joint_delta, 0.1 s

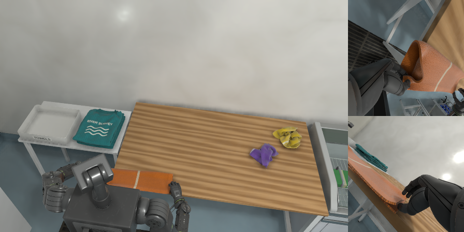R joints -11 19 -3 79 -47 29 63, 473 -221 29, 61 34 -71, 67 27 70, 22, tips 13 22 104, 18 57 105, 3 57 105, -10 57 102, -24 59 92. L joints 41 37 -79 46 136 -61 44, 463 187 25, -21 -98 -5, -21 0 98, 0, tips 14 -40 99, 17 -52 103, 3 -52 103, -10 -54 102, -23 -56 92. Torso joints 850. Base. Camera -454 -320 1651, 69 7 -72, 14 -99 3

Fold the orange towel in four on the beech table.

R480508505521503498504501t500499500i500500500m500501500r500500500l500501500 L501507505492502485492502t499504503i500499501m500501501r500502500l500502500 B500500500
